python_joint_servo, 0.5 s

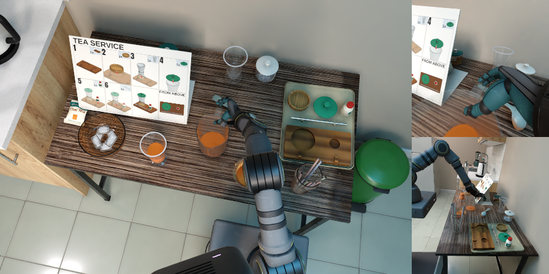R joints -28 44 -13 103 -52 -30 96, 549 247 120, -1 64 -77, 100 1 0, 62, tips 13 2 104, 18 76 105, 3 77 105. Torso joints 562. Base. Camera -26 163 1363, 36 8 -93, 19 -98 -1
arm.servo_j([-0.486, 0.776, -0.229, 1.806, -0.910, -0.525, 1.671])
arm.gripper.move(0.062)
arm.move_thumb(0.013, 0.002, 0.104)
arm.move_index(0.018, 0.076, 0.105)
arm.move_middle(0.003, 0.077, 0.105)
torso.move(0.562)
base.move(0.000, 0.000, 0.000)

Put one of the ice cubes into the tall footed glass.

arm.servo_j([-0.451, 0.690, -0.216, 1.838, -1.025, -0.501, 1.753])
arm.move_thumb(0.012, 0.001, 0.104)
